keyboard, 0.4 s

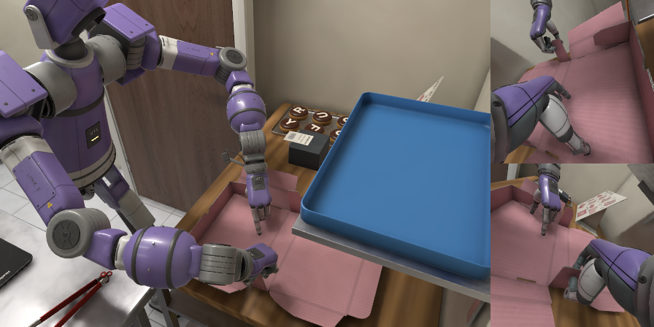R 1 762 535, 8 99 7, 70 -11 71, 0, tips 17 33 103, 20 51 102, 6 43 69, -10 41 64. L -3 805 766, 1 100 -1, -16 1 99, 68, tips 16 11 122, 15 -101 125, 6 -44 75, -10 -40 66. Base. Camera 818, -3 62 79, 100 4 0

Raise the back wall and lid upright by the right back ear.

R> s1 thumb 2 7 -3 index 1 -7 0 middle 0 0 -5 ring 0 0 -5 L> x16
